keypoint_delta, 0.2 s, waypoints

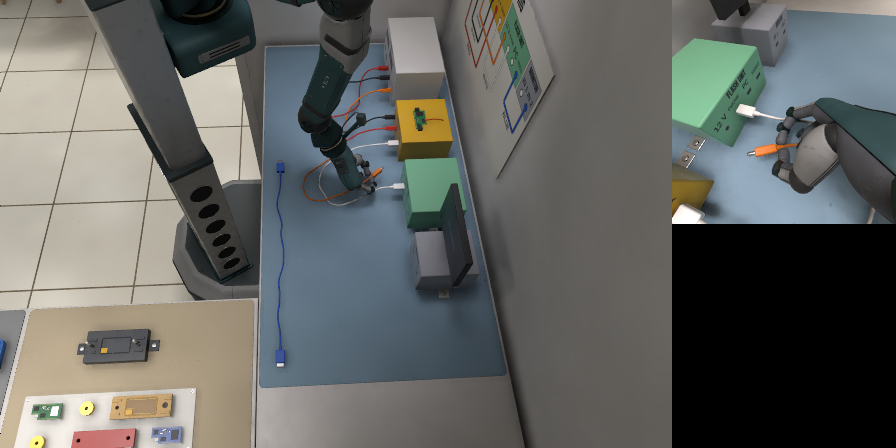R 102 1048 686, 59 74 33, 4 39 -92, 0, tips 15 37 106, 25 54 108, 6 45 62. Base. Camera 1076, 1 88 47, 100 -1 0

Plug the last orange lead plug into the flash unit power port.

R520493496493500508489504510t504514492i496488492m500500500 B500500500
